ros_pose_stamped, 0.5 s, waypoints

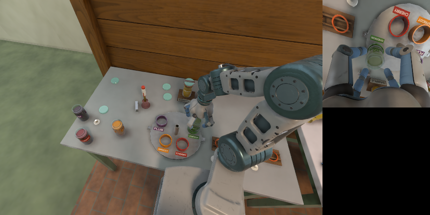R 413 91 114, 0 0 -100, 47 88 0, 75, tips 0 -47 158, 47 0 158, 0 47 157, -47 0 157. Base. Camera 10 180 756, 56 13 -82, 23 -97 0
pose: {position: {x: 0.4130, y: 0.0913, z: 0.1136}, orientation: {x: 0.240, y: 0.971, z: 0.000, w: 0.000}}
gripper: {position: 0.0746}
thumb: {thumb_x: 0.0000, thumb_y: -0.0467, thumb_z: 0.1578}
index: {index_x: 0.0466, index_y: 0.0000, index_z: 0.1576}
middle: {middle_x: 0.0000, middle_y: 0.0469, middle_z: 0.1573}
ring: {ring_x: -0.0467, ring_y: 0.0000, ring_z: 0.1572}
base: {forward: 0.0000, left: 0.0000, turn_left: 0.000}

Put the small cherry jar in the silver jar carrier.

pose: {position: {x: 0.3818, y: 0.1782, z: 0.1591}, orientation: {x: 0.239, y: 0.971, z: -0.001, w: -0.001}}
gripper: {position: 0.0747}
index: {index_x: 0.0467, index_y: 0.0000, index_z: 0.1576}
middle: {middle_x: 0.0000, middle_y: 0.0476, middle_z: 0.1572}
ring: {ring_x: -0.0476, ring_y: 0.0000, ring_z: 0.1571}
